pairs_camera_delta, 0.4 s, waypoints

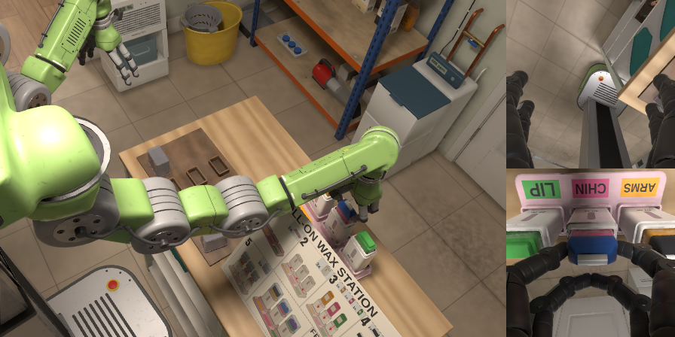R 249 94 1153, -2 53 85, -46 -76 47, 43, tips 19 -27 146, 18 31 146, -18 5 139, -18 -5 140. L -399 -281 1290, -10 56 82, 90 40 -17, 126, tips 18 74 147, 18 -74 147, -18 -74 147, -18 74 147. Base. Camera 1133, 10 -56 -82

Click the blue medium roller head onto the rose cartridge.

R: position x=+1 y=-3 z=-4 rotation rx=-0.1 ry=-0.3 rz=+0.2 grip=-14 thumb thumb_x=+0 thumb_y=+36 thumb_z=-16 index index_x=+0 index_y=-52 index_z=-26 middle middle_x=+0 middle_y=-23 middle_z=-16 ring ring_x=+0 ring_y=+23 ring_z=-14 | L: position x=+3 y=+0 z=+1 rotation rx=+0.0 ry=-0.1 rz=+0.1 | base forward=+0 left=+0 turn_left=+0.0
